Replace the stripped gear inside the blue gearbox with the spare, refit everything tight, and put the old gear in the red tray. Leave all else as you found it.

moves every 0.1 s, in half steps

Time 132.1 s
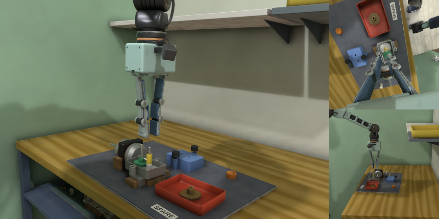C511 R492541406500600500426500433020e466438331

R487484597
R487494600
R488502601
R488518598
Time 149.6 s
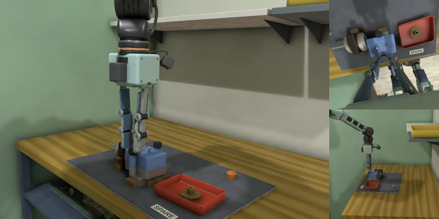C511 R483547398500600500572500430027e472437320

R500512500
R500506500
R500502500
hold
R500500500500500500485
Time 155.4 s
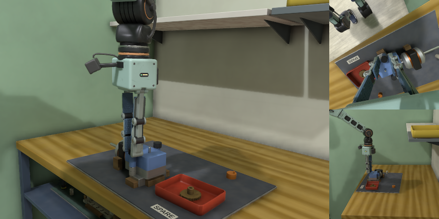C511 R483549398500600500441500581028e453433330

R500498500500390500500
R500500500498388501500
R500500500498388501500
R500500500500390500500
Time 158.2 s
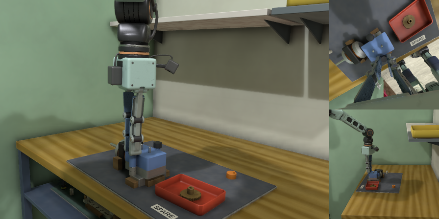C511 R483549398500600500536500407017e470437322

R500502500500610500500
R500502500499610498500
R502502499499612498500
R502502499500610500500
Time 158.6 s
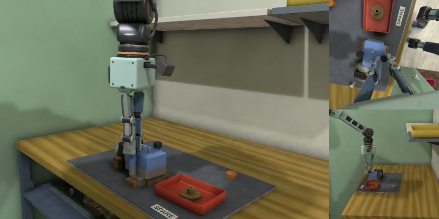C511 R483549398500600500465500406017e465435324

R502502499500612500500
R502502499499610498500
R500502497499610498500
R500504497499610498500
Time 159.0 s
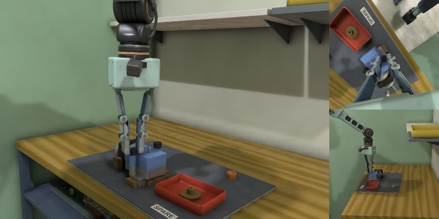C511 R483549398500600501404500474017e460434326

R500504497500612500500
R500504497500612500500
R500504497497612500500
R500504497498612501500
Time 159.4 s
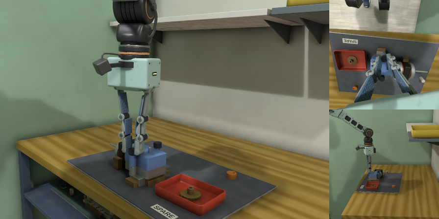C511 R483549398500600500411500545017e456434328

R500504497500610500500
R499504498499610498500
R499504498499612498500
R499504498500612500500
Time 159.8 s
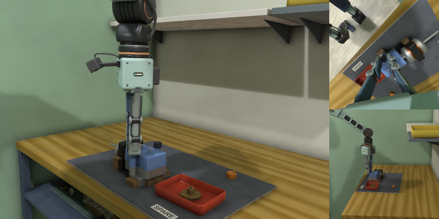C511 R483549398500600500474500597017e452433330

R499504498500610500500
R499504498500610500500
R499504498500612500500
R499504498500612500500
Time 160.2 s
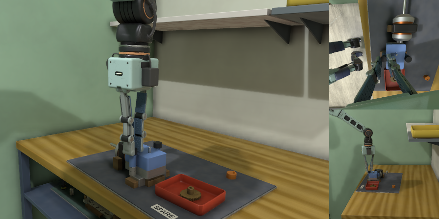C511 R483549398500600500554500584017e448433332

R500504500500610500500
R500504500500610500500
R500504500499602498500
R500504500499562498500
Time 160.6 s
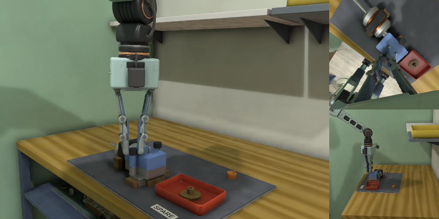C511 R483549398500600500599500513017e445434334

hold
hold
R500504500500500500500
hold
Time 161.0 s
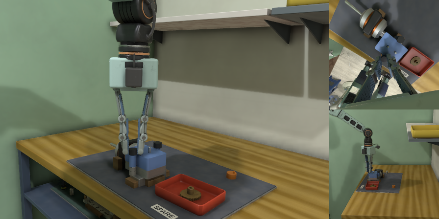C511 R483549398500600500600500509017e444434334

R500504500500498500510
hold
hold
hold
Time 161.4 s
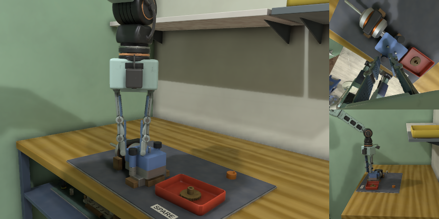C511 R483549398500600500600500509027e444434334

R500500500500492500500
R501500502500454500500
R500498500500414500500
R500498500500392500500
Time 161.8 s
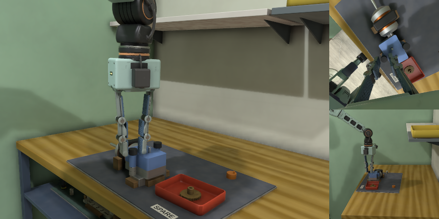C511 R483549398500600500591500542027e446434333

R500500500500390500500
R500500500500388500500
R500500500500388500500
R500500500498390501500
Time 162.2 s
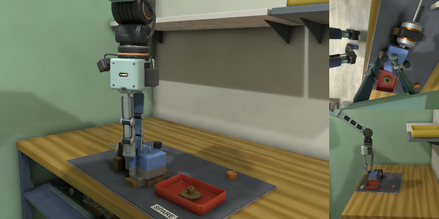C511 R483549398500600500521500598027e449433331

R500500500498388501500
R500500500500388500500
R500498500501390502500
R500500500498390501500
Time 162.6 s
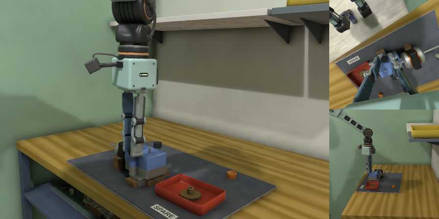C511 R483549398500600500441500581027e453433330

R500500500498388501500
R498500501500388500500
R500500500500388500500
R500500500500390500500
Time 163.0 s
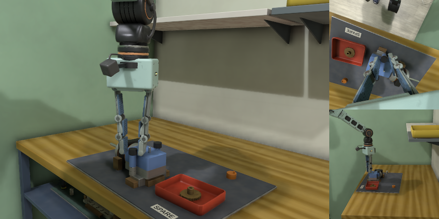C511 R483549398500600500401500510027e456434328

R500500500498390501500
R500500500498388501500
R500500500501388502500e526504488
R500500500501390502500
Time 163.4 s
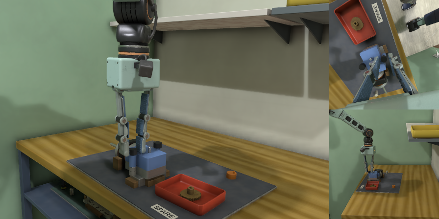C511 R483549398500600500426500433027e461434326

R502500499500390500500
R500500500500390500500
R500500500500388500500
R500500500500390500500
